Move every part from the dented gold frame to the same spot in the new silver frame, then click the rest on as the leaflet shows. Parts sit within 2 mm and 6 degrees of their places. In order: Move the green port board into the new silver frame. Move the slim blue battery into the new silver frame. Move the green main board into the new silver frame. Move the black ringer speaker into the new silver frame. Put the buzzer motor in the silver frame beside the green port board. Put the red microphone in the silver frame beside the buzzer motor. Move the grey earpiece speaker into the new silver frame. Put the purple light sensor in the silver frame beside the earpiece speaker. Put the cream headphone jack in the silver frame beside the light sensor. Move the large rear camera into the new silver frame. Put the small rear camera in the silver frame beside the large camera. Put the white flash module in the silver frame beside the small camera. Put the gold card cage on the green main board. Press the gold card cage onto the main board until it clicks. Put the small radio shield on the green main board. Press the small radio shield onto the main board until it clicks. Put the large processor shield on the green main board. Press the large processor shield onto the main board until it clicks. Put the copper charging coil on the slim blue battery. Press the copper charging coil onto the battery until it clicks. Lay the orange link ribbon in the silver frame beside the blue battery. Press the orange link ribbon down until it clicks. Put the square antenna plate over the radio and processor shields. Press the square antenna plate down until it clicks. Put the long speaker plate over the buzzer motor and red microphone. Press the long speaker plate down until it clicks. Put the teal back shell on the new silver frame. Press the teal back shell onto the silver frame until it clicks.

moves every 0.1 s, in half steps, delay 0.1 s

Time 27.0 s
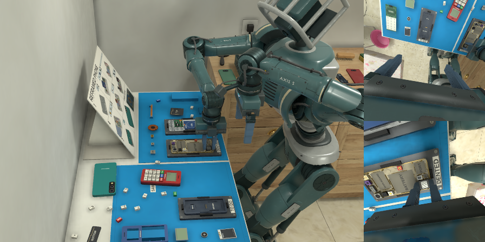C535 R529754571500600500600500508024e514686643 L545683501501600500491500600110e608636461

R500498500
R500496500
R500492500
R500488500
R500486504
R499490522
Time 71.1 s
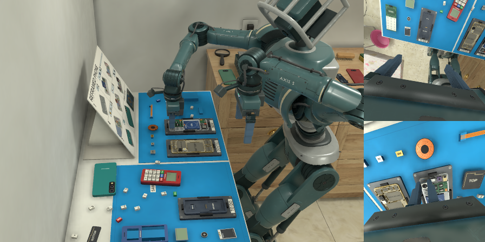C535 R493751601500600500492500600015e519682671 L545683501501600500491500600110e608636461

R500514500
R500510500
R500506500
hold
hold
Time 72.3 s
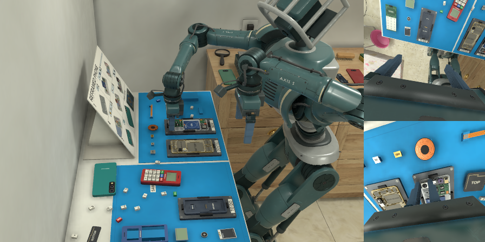C535 R493753601500600500492500600019e519683670 L545683501501600500491500600110e608636461

R509484466499500506500
R514490439500500513497
R517496412499500520500
R520500398498500521500
R522502394497500523500
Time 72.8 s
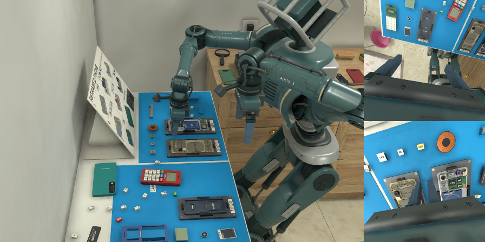C535 R496750586488599499492500600016e516682662 L545683501501600500491500600110e608636461

R520502407498500521500
R515502429499500515500
R509502457499500511500
R505500482
hold
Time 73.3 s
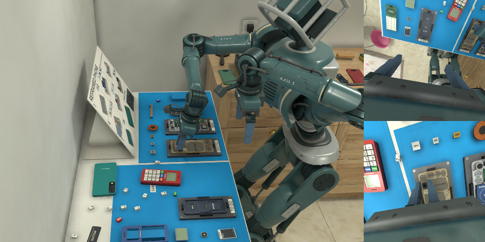C535 R501751567473596498492500600016e513683642 L545683501501600500491500600110e608636461

hold
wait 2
R500508500
R500514500
R500512500
R500508500
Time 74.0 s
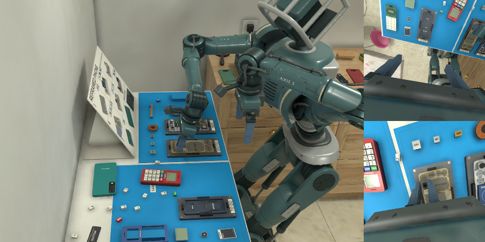C535 R501752567473596498492500600016e513683642 L545683501501600500491500600110e608636461

hold
hold
hold
R500500500500500500497
hold
R500500500500500500497
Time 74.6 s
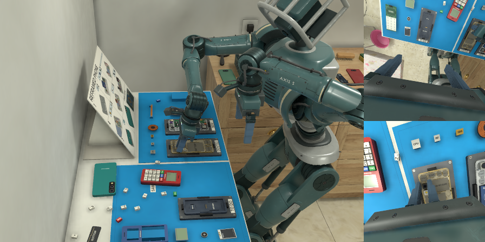C535 R501753567473596498492500600013e514684642 L545683501501600500491500600110e608636461

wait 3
R500498500
R500494500
R500488500
R500486500
R498488512
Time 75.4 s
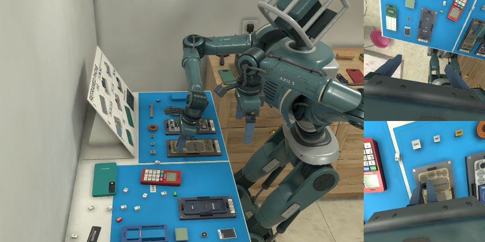C535 R501752567473596498492500600012e513683642 L545683501501600500491500600110e608636461

R496492534
R495496561
R493498587e510482584
R490500604
R493502607
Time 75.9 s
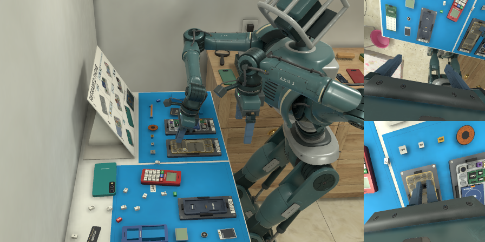C535 R499750579473596498492500600012e514680654 L545683501501600500491500600110e608636461

R493504594
R494504571501500498500
R496502546
hold
hold
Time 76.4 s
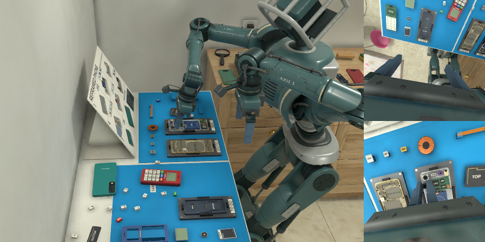C535 R498751601474597498492500600012e521679675 L545683501501600500491500600110e608636461

R500500500
hold
hold
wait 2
R500508500
R500514500
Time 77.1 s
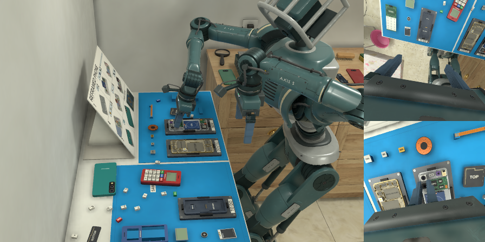C535 R498751602474597498492500600012e521679675 L545683501501600500491500600110e608636461

R500514500500502500500
R500508500
R500504500
hold
hold
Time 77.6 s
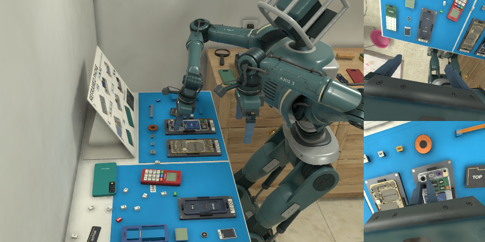C535 R498753602474597498493500600012e521680675 L545683501501600500491500600110e608636461

hold
R500500500500500500504
hold
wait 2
R500496500
R500488500
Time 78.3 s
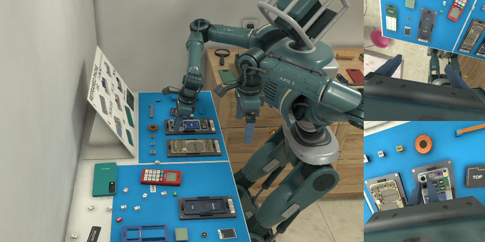C535 R498753602474597498493500600016e521680675 L545683501501600500491500600110e608636461

R501484489
R506488467
R512492439
R516496414
R520500398500498500500
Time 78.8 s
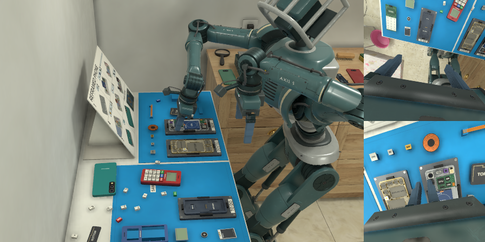C535 R499750595474597498493500600016e519679669 L545683501501600500491500600110e608636461

R520502393
R520502407
R515504429
R509502457
R503500481
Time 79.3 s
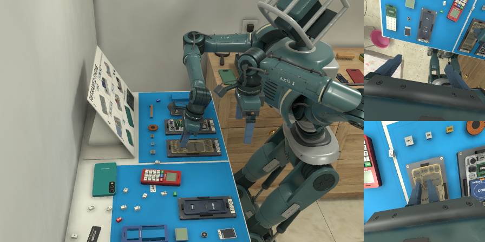C535 R504751570474597498492500600016e513682644 L545683501501600500491500600110e608636461

hold
hold
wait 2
R500506500
R500512500
R500512500
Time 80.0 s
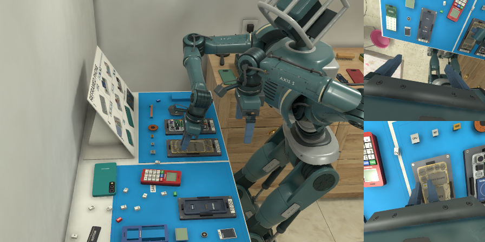C535 R505751567474597498492500600016e513683642 L545683501501600500491500600110e608636461

R500510500
hold
hold
hold
R500500500500500500497
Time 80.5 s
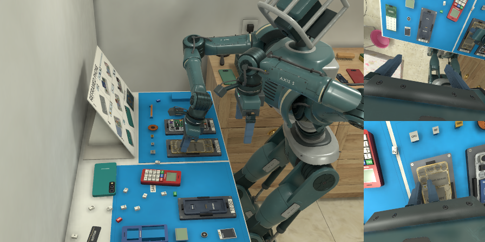C535 R505753567474597498492500600016e514684642 L545683501501600500491500600110e608636461

hold
R500500500500500500497
hold
R500500500500500500497
hold
R500496500
R500492500
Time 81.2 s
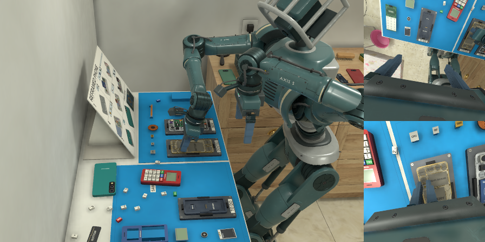C535 R505753567474597498492500600011e514684642 L545683501501600500491500600110e608636461

R500490500
R500488500
R500488513
R497492535
R494496562
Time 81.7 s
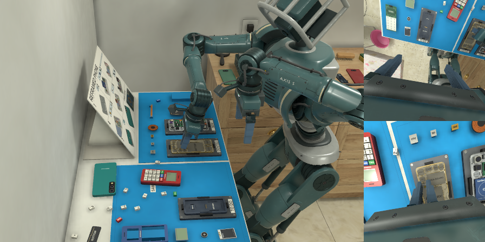C535 R505751569474597498492500600011e513682643 L545683501501600500491500600110e608636461

R493498587
R491500602
R491502606
R491504595
R493504573
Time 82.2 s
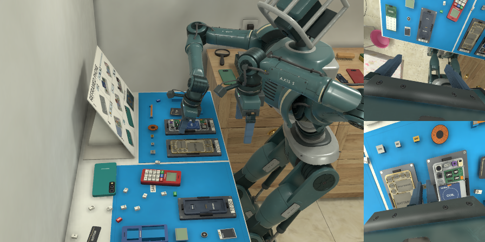C535 R502750594474597498492500600011e518680666 L545683501501600500491500600110e608636461

R497502544500502500500
R500500518
hold
hold
hold
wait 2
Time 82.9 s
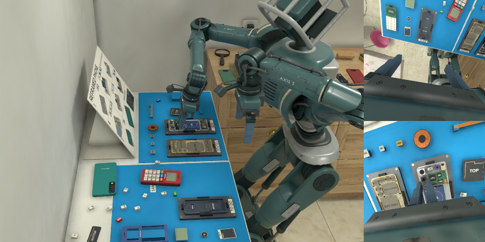C535 R502751602474597498493500600011e522679677 L545683501501600500491500600110e608636461

hold
R500508500
R497514501
R497514501
R500510500
R503506499
hold
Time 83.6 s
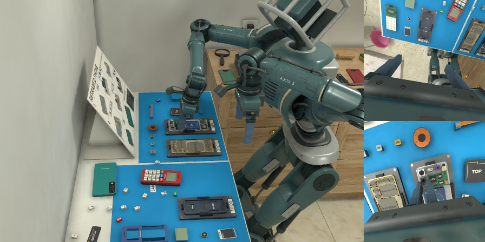C535 R501753602474596498493500600011e522681676 L545683501501600500491500600110e608636461

R500502500
hold
R500502500500500500504
hold
R500498500
R500490500
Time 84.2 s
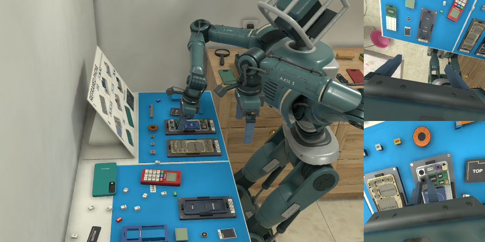C535 R502754602474597498493500600015e522681676 L545683501501600500491500600110e608636461

R496482500
R481484492500500496500
R464488483501500489505e488488476
R443494472502498483500e481490458 Le499498497
R426500465502498479500
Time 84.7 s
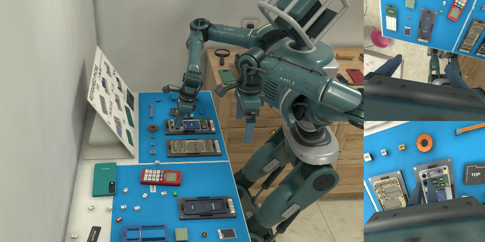C535 R498750600478597498493500600016e521679674 L545682501501600500491500600110e608635461

R418508463501500478500
R421512465502500479500
R436514471502500483500
R453512477501500489500
R475508491500500496500
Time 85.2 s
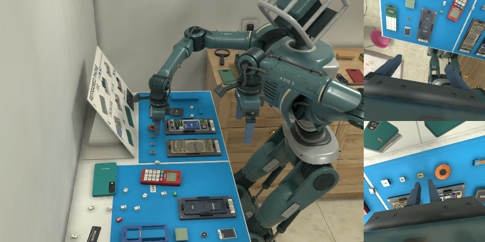C535 R478752591497600500492500600020e515682656 L545683501501600500491500600110e608636461

hold
hold
R500500500500500500500
hold
hold
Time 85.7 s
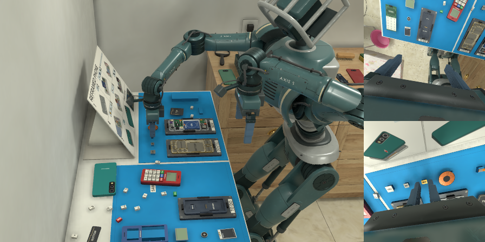C535 R475753590500600500492500600020e514683652 L545683501501600500491500600110e608636461

hold
R497508501
R497514501
R497512501
R500508500
R500504500500502500500
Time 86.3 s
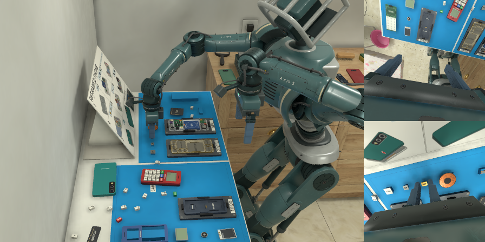C535 R474755590500600500492500600020e514684652 L545683501501600500491500600110e608636461

R500502500
hold
hold
R500500500500500500492
hold
hold
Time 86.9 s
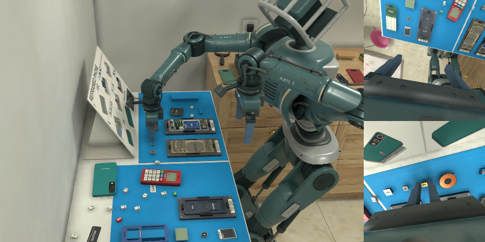C535 R474756590500600500493500600015e514684652 L545683501501600500491500600110e608636461

hold
R500498500
R500494500
R500488500
R500482500
R510482507
